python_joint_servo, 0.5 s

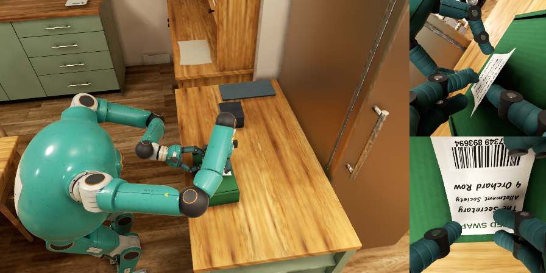R joints 110 64 -60 90 96 -103 -27, 557 -200 953, 1 0 -100, 19 98 0, 30, tips 0 -24 145, 12 23 146, -12 23 147. L joints 89 16 -63 122 -8 -96 103, 480 -157 967, 88 -41 -25, -43 -43 -80, 16, tips 0 17 145, 12 -16 146, -12 -17 146. Torso joints 377. Base. Camera 227 -905 1898, 24 67 -71, 93 -36 -3
right.servo_j([1.925, 1.110, -1.053, 1.570, 1.668, -1.799, -0.463])
right.gripper.move(0.030)
right.move_thumb(0.000, -0.024, 0.145)
right.move_index(0.012, 0.023, 0.146)
right.move_middle(-0.012, 0.023, 0.147)
left.servo_j([1.551, 0.276, -1.100, 2.123, -0.134, -1.677, 1.792])
left.gripper.move(0.016)
left.move_thumb(0.000, 0.017, 0.145)
left.move_index(0.012, -0.016, 0.146)
left.move_middle(-0.012, -0.017, 0.146)
torso.move(0.377)
base.move(0.000, 0.000, 0.000)

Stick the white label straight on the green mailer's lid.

right.servo_j([1.885, 1.097, -1.064, 1.593, 1.638, -1.761, -0.446])
right.move_thumb(0.000, -0.024, 0.146)
right.move_index(0.012, 0.023, 0.147)
left.servo_j([1.550, 0.278, -1.100, 2.120, -0.134, -1.673, 1.792])
left.gripper.move(0.017)
left.move_thumb(0.000, 0.017, 0.146)
left.move_index(0.012, -0.016, 0.147)
left.move_middle(-0.012, -0.016, 0.146)
